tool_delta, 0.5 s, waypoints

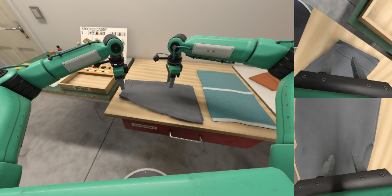R 135 351 468, 0 100 -1, -4 1 100, 47. L -142 349 451, 0 100 0, -22 0 97, 45. Base. Camera 587, 0 71 70, 100 0 0

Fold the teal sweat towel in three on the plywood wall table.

R505510500499500496500 L494528500500500519500 B500500500
